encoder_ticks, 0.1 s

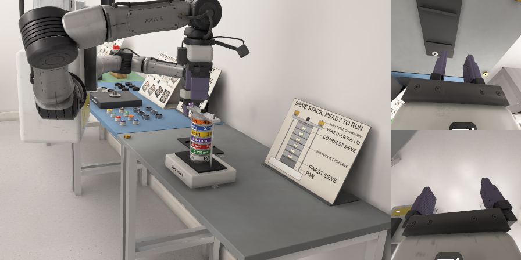R joints -1 122 18 100 125 -98 18, 386 -470 483, 0 0 -100, 0 -100 0, 94. L joints 79 72 -84 95 87 -86 -48, 492 479 164, -1 -1 -100, -95 -32 1, 36. Torso joints 350. Base. Camera 245 -1536 721, 13 95 -30, 99 -12 5
2035,3438,2248,3191,3469,935,2256,94,2943,2867,1095,3135,3033,1069,1503,36,350,0,0,2048

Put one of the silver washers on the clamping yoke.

2035,3438,2248,3191,3468,935,2256,94,2926,2856,1059,3033,3031,1131,1420,36,350,0,0,2048
